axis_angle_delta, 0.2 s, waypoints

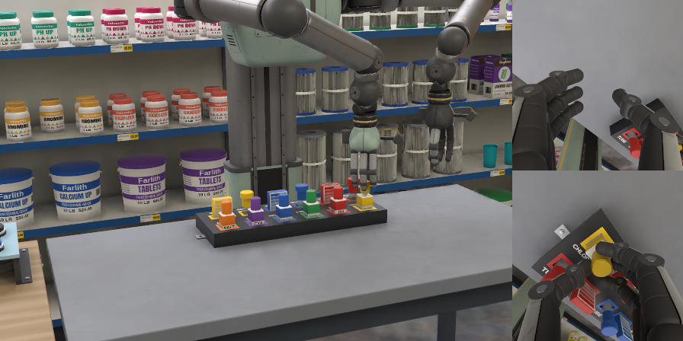R 302 127 104, 1 1 -100, 84 -54 0, 18, tips 0 -14 144, 23 7 144, 0 22 147, -23 7 144. L 278 354 139, 1 0 -100, 71 -71 1, 36, tips 0 28 145, 23 -26 147, 0 -26 147, -23 -25 147. Base. Camera 1908 -711 608, -92 31 -25, 33 94 -3

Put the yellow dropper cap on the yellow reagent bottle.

right position: 0.1 0.0 -0.2; rotation: 0.00 0.01 -1.00 28.5; gripper: 0.3; thumb: 0.0 0.5 -0.2; index: 0.0 0.2 0.0; middle: 0.0 -1.3 -0.3; ring: 0.0 0.2 0.0
left position: 0.0 0.0 0.0; gripper: 3.6; thumb: 0.0 0.0 0.0; index: 0.0 0.0 0.0; middle: 0.0 0.0 0.0; ring: 0.0 0.0 0.0
base: 0.0 0.0 0.0
